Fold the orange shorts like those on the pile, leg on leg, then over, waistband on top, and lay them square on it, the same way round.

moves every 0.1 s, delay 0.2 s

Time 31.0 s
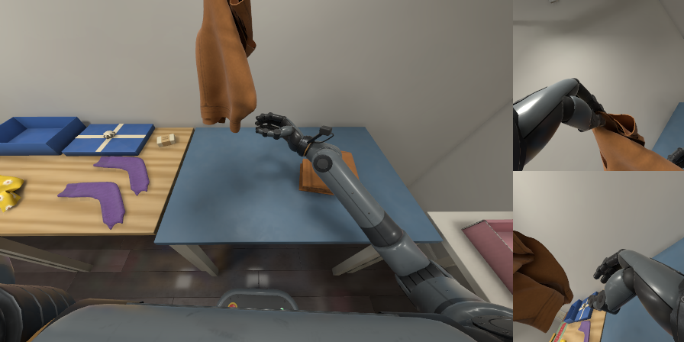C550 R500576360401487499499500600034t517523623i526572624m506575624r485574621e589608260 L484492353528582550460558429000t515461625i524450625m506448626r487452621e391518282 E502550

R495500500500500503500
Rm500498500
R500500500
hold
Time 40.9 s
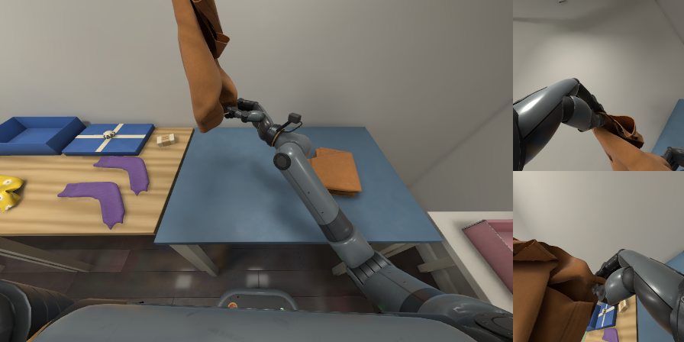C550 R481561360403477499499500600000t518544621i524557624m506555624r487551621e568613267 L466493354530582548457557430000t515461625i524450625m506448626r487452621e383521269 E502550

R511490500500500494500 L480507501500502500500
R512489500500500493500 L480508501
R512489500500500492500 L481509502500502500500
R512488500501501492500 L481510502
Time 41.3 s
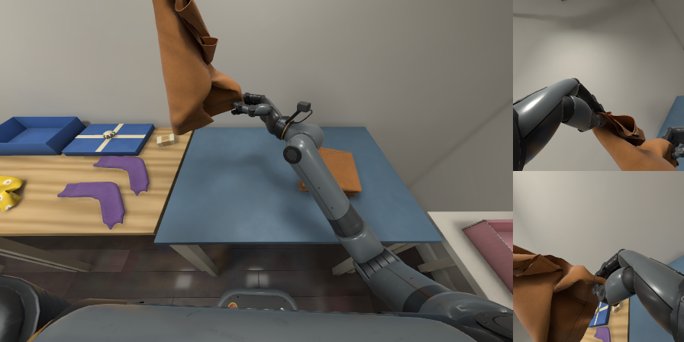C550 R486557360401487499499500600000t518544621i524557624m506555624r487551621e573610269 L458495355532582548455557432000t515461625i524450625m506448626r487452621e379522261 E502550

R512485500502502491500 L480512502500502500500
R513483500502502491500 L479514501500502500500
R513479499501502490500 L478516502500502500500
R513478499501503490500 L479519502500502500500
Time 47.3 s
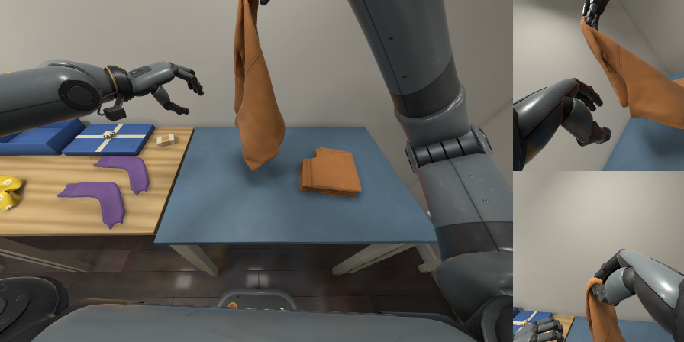C550 R497502361427562529515474595000t517544621i524557625m506554624r487549621e582551304 L455554358541581543444559442045t517485623i526423624m506422624r485423621e376524247 E502550

hold
hold
L499500500i500499499m500499500r500499500
L495501499
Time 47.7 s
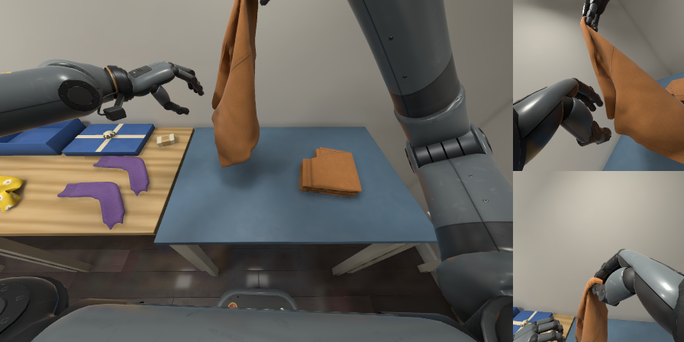C550 R497502361427562529515474595000t517544621i524557625m506554624r487549621e582551304 L455554358541581543444559442045t517485623i526423625m506422624r485423621e376524247 E502550

L490501497499500501500t500502500i500497500m500497500r500497500
L488499495
L487496495t500503500i500497500m500497500r500497500
L486495495t500503500i500498500m500498500r500497500
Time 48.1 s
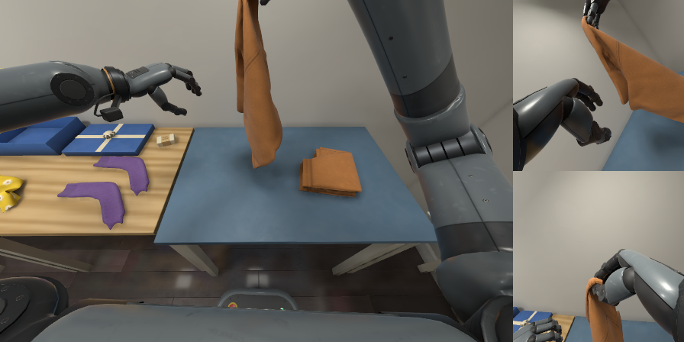C550 R497502361427562529515474595000t517544621i524557625m506554624r487549621e582551304 L452554357541581542444558442048t517485623i526421625m506421625r485421621e376522245 E502550

L486495495i500498500m500498500
L487495494t500503500i500497500m500497500r500497500
L487495494m500498500
L488496496t500503500i500497500m500497500r500498500
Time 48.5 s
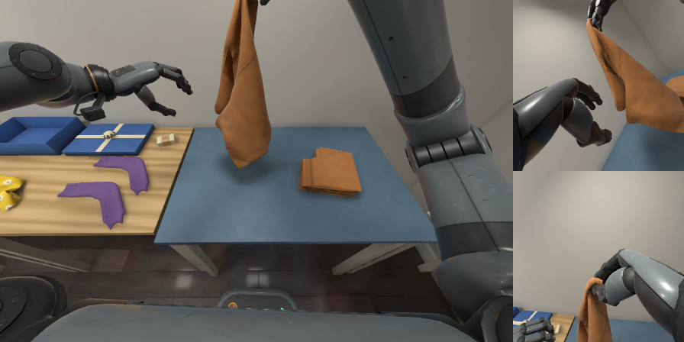C550 R497502361427562529515474595000t517544621i524557625m506554624r487549621e582551304 L446552355541581542444558442054t517488623i527418625m506418624r484418621e377519240 E502550

L490497497
L495499498m500499500r500499500
hold
hold
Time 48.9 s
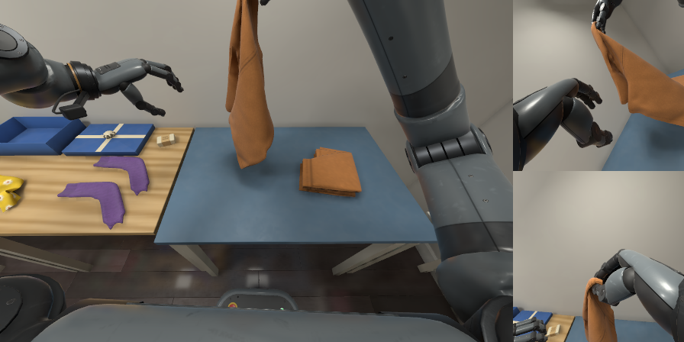C550 R497502361427562529515474595000t517544621i524557625m506554624r487549621e582551304 L441551353541581542444558442059t517491623i527415625m506415624r484416621e378518237 E502550

hold
hold
hold
hold
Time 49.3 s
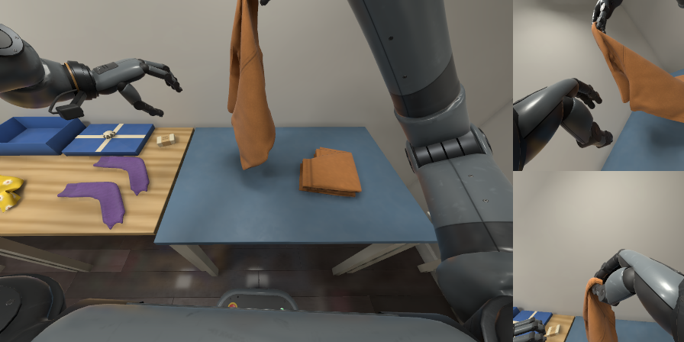C550 R497502361427562529515474595000t517544621i524557625m506554624r487549621e582551304 L441551353541581542443558442060t517491623i527415625m506415624r484415621e378518237 E502550

hold
hold
hold
hold
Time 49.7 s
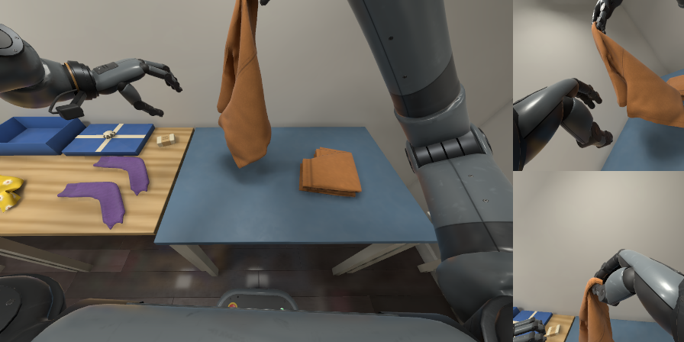C550 R497502361427562529515474595000t517544621i524557625m506554624r487549621e582551304 L441551353541581542443558442060t517491623i527415625m506415624r484415621e378518237 E502550

hold
hold
hold
hold
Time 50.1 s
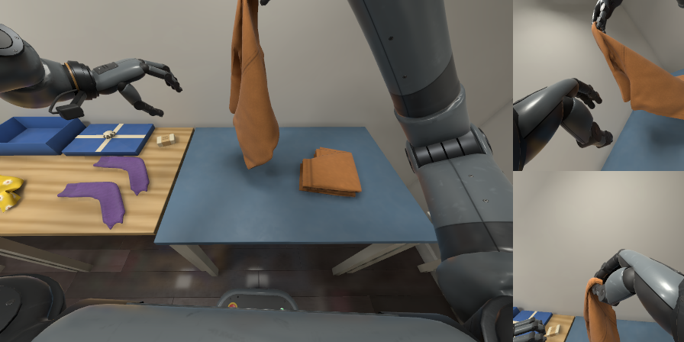C550 R497502361427562529515474595000t517544621i524557625m506554624r487549621e582551304 L441551353541581542443558442060t517491623i527415625m506415624r484415621e378518237 E502550

hold
hold
hold
hold
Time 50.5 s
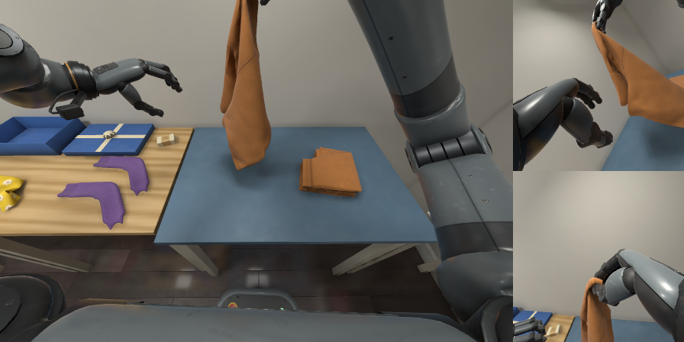C550 R497502361427562529515474595000t517544621i524557625m506554624r487549621e582551304 L441551353541581542443558442060t517491623i527415625m506415624r484415621e378518237 E502550

hold
hold
hold
hold
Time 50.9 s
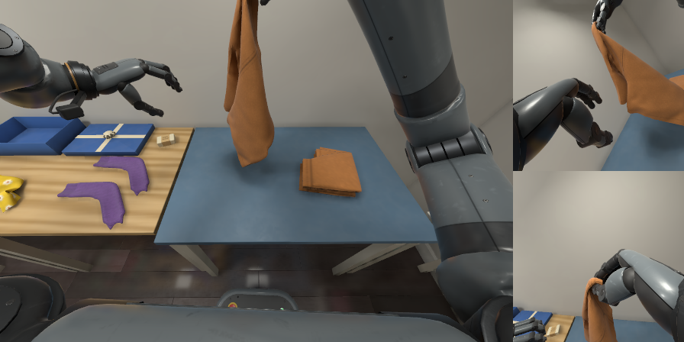C550 R497502361427562529515474595000t517544621i524557625m506554624r487549621e582551304 L441551353541581542443558442060t517491623i527415625m506415624r484415621e378518237 E502550

hold
hold
hold
hold
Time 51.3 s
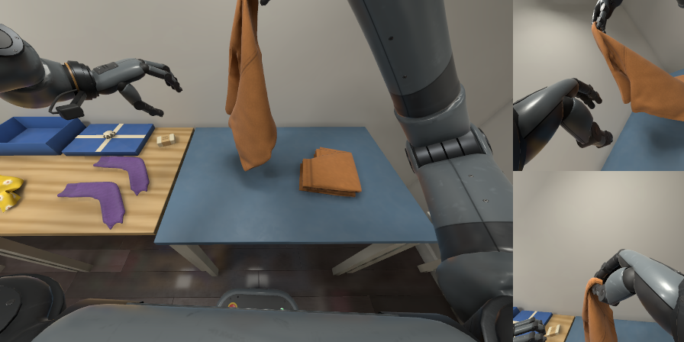C550 R497502361427562529515474595000t517544621i524557625m506554624r487549621e582551304 L441551353541581542443558442060t517491623i527415625m506415624r484415621e378518237 E502550

hold
hold
hold
hold
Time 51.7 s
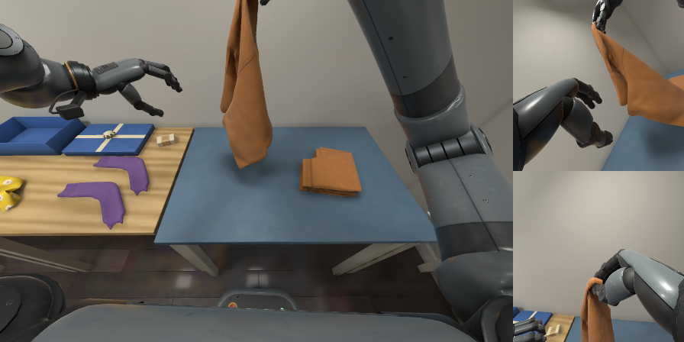C550 R497502361427562529515474595000t517544621i524557625m506554624r487549621e582551304 L441551353541581542443558442060t517491623i527415625m506415624r484415621e378518237 E502550

hold
hold
hold
hold
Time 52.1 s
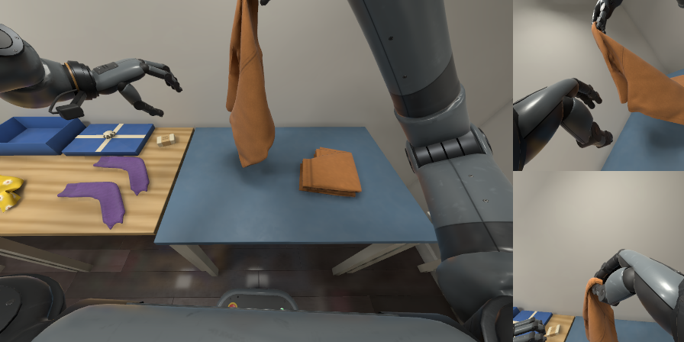C550 R497502361427562529515474595000t517544621i524557625m506554624r487549621e582551304 L441551353541581542443558442060t517491623i527415625m506415624r484415621e378518237 E502550

hold
hold
hold
hold
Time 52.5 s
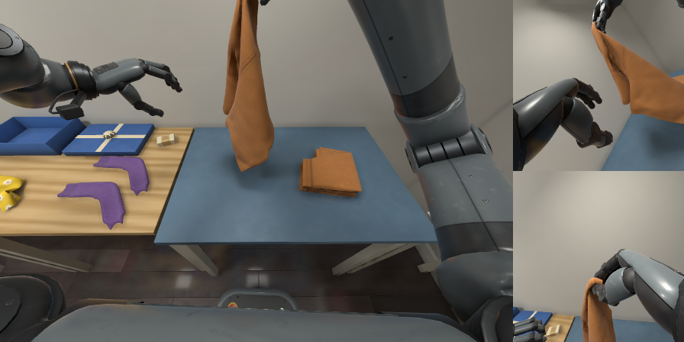C550 R497502361427562529515474595000t517544621i524557625m506554624r487549621e582551304 L441551353541581542443558442060t517491623i527415625m506415624r484415621e378518237 E502550

hold
hold
hold
hold
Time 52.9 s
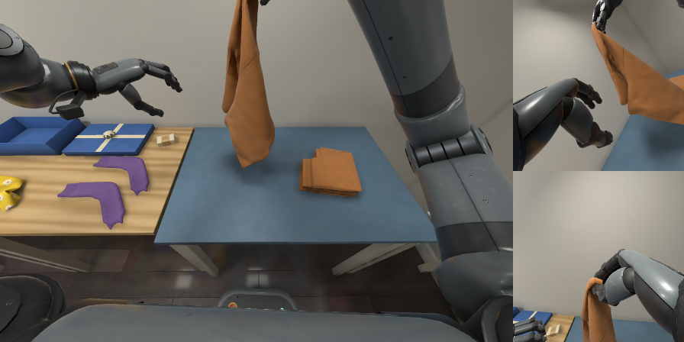C550 R497502361427562529515474595000t517544621i524557625m506554624r487549621e582551304 L441551353541581542443558442060t517491623i527415625m506415624r484415621e378518237 E502550

hold
hold
hold
hold
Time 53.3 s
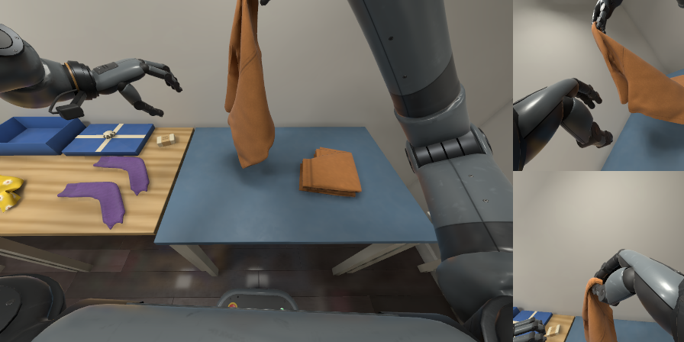C550 R497502361427562529515474595000t517544621i524557625m506554624r487549621e582551304 L441551353541581542443558442060t517491623i527415625m506415624r484415621e378518237 E502550

hold
hold
hold
hold
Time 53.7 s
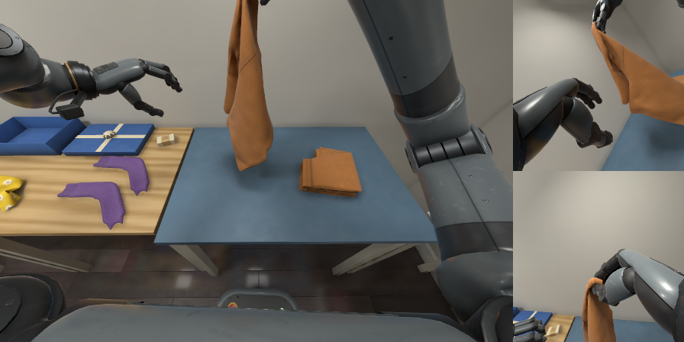C550 R497502361427562529515474595000t517544621i524557625m506554624r487549621e582551304 L441551353541581542443558442060t517491623i527415625m506415624r484415621e378518237 E502550

hold
hold
hold
hold
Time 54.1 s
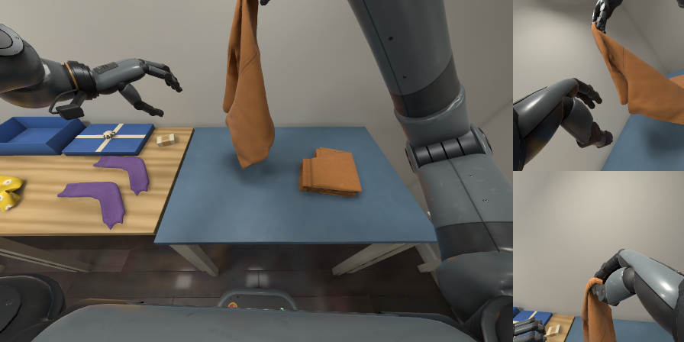C550 R497502361427562529515474595000t517544621i524557625m506554624r487549621e582551304 L441551353541581542443558442060t517491623i527415625m506415624r484415621e378518237 E502550

hold
hold
hold
hold
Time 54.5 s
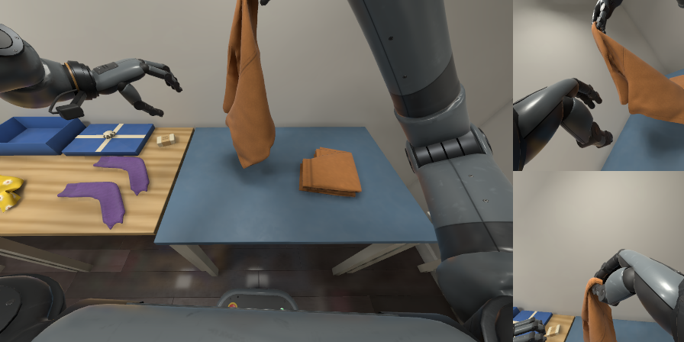C550 R497502361427562529515474595000t517544621i524557625m506554624r487549621e582551304 L441551353541581542443558442060t517491623i527415625m506415624r484415621e378518237 E502550

hold
hold
hold
hold
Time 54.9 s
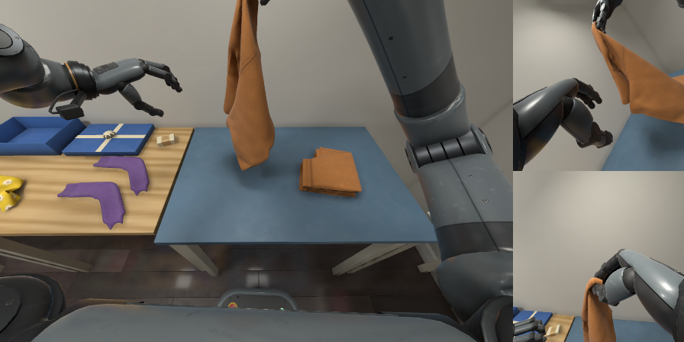C550 R497502361427562529515474595000t517544621i524557625m506554624r487549621e582551304 L441551353541581542443558442060t517491623i527415625m506415624r484415621e378518237 E502550

hold
hold
hold
hold
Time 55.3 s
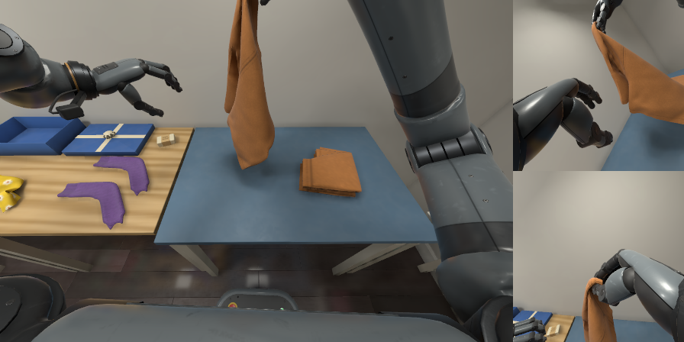C550 R497502361427562529515474595000t517544621i524557625m506554624r487549621e582551304 L441551353541581542443558442060t517491623i527415625m506415624r484415621e378518237 E502550

hold
hold
hold
hold
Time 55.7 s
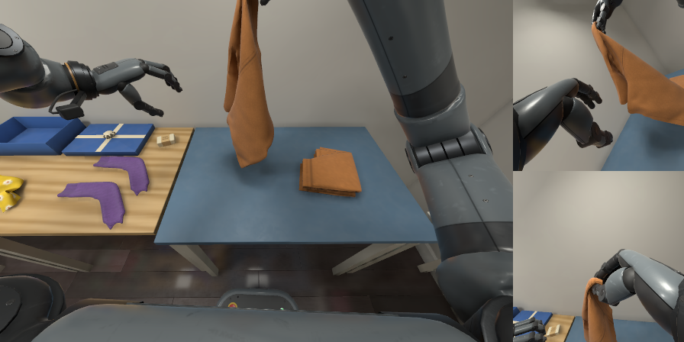C550 R497502361427562529515474595000t517544621i524557625m506554624r487549621e582551304 L441551353541581542443558442060t517491623i527415625m506415624r484415621e378518237 E502550

hold
hold
hold
hold
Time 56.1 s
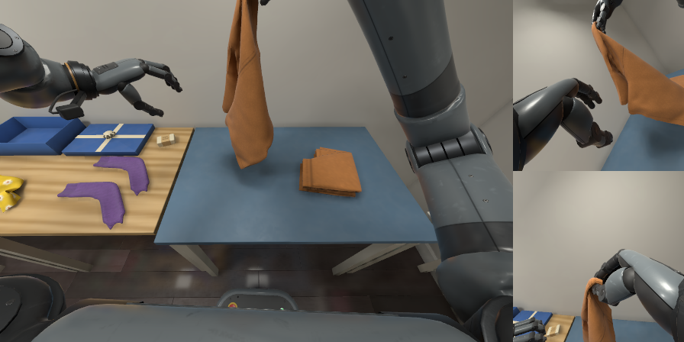C550 R497502361427562529515474595000t517544621i524557625m506554624r487549621e582551304 L441551353541581542443558442060t517491623i527415625m506415624r484415621e378518237 E502550

hold
hold
hold
hold
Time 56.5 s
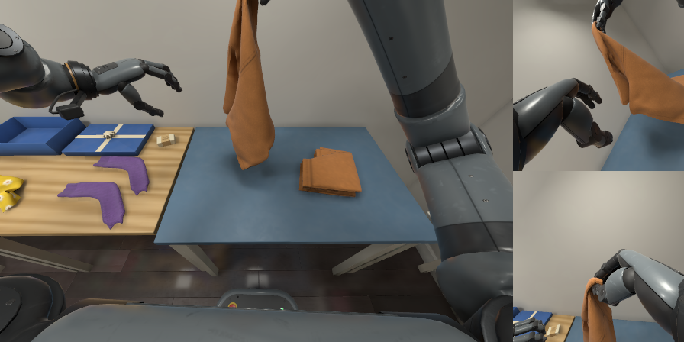C550 R497502361427562529515474595000t517544621i524557625m506554624r487549621e582551304 L441551353541581542443558442060t517491623i527415625m506415624r484415621e378518237 E502550

hold
hold
hold
hold
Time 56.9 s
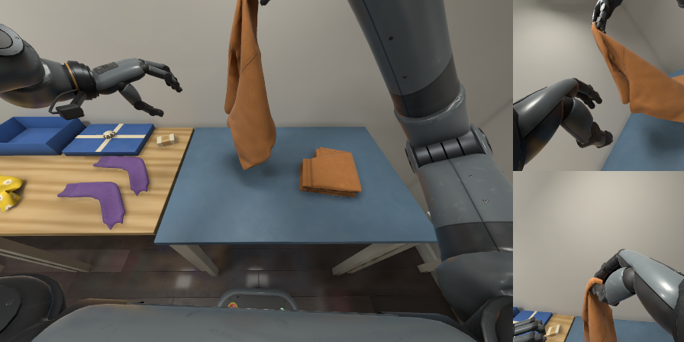C550 R497502361427562529515474595000t517544621i524557625m506554624r487549621e582551304 L441551353541581542443558442060t517491623i527415625m506415624r484415621e378518237 E502550

hold
hold
hold
hold
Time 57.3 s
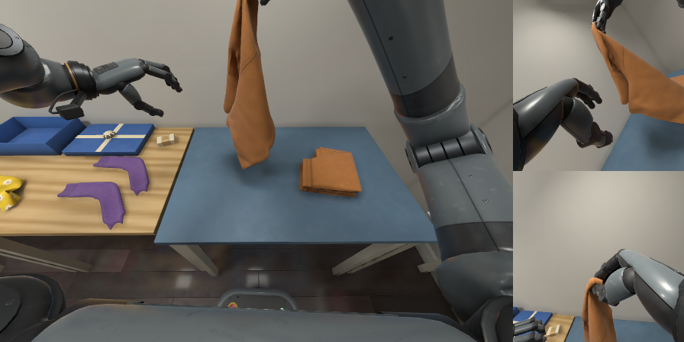C550 R497502361427562529515474595000t517544621i524557625m506554624r487549621e582551304 L441551353541581542443558442060t517491623i527415625m506415624r484415621e378518237 E502550

hold
hold
hold
hold
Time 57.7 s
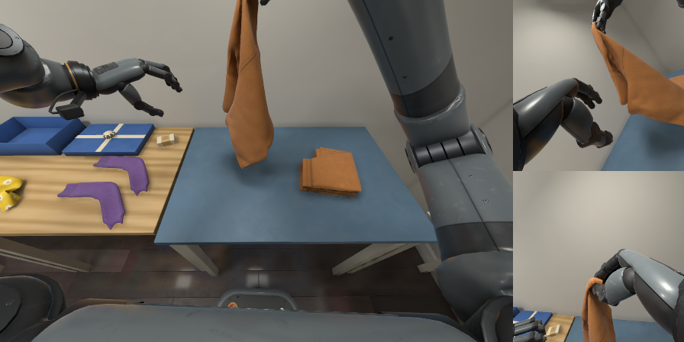C550 R497502361427562529515474595000t517544621i524557625m506554624r487549621e582551304 L441551353541581542443558442060t517491623i527415625m506415624r484415621e378518237 E502550

hold
hold
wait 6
R500500498501498499500 L500499500498500499500
R499500496502496498500 L500499501496500498500
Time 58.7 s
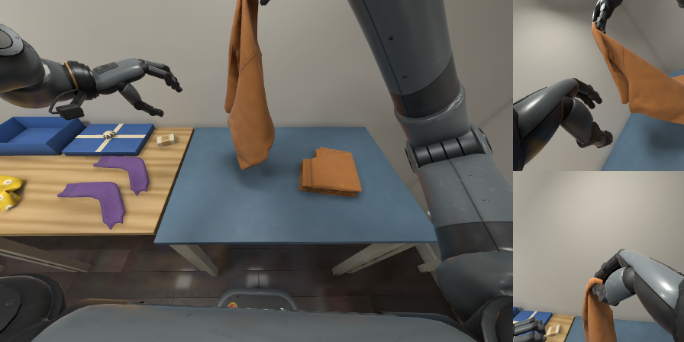C550 R497502361427562529515474595000t517544621i524557625m506554624r487549621e582551304 L441551353541581542443558442060t517491623i527415625m506415624r484415621e378518237 E502550

R499499496503495498500 L500500502495500498500
R499499495503494497500 L500501501495500497500
R499499495503493497500 L500500501495499497500
R499499494504493497500 L500500501494499497500
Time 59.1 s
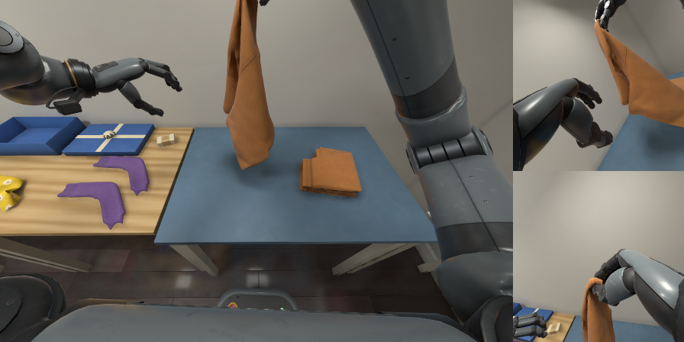C550 R497502359427564526507470595000t517544621i524557625m506554624r487549621e583552303 L441551353543582536445556438060t517491623i527415625m506415624r484415621e377519239 E502550

R499499494504493497500 L501500502494499497500
R499499495504493497500 L501500502494499497500
R499499495504493497500 L501500502493500497500
R499500494504492497500 L500500502493499497500
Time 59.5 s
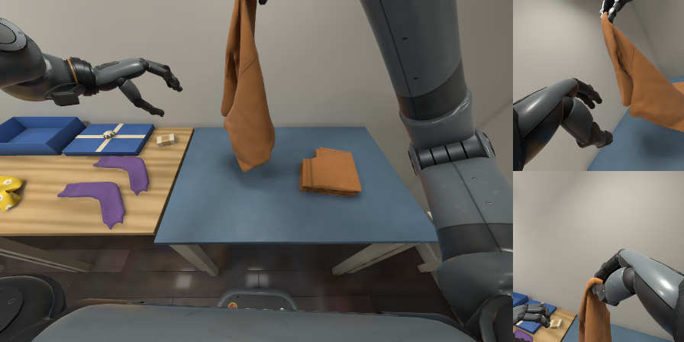C550 R497502357428566522496464593000t517544621i524557625m506554624r487549621e584553303 L442551354547583530449553432060t517491623i527415625m506415624r484415621e377520241 E502550

R499500494504492496500 L500500501493499496500
R499499494504492496500 L502500501493499496500
R499498494504491496500 L502501502493499496500
R499499494504491496500 L501501502492499496500
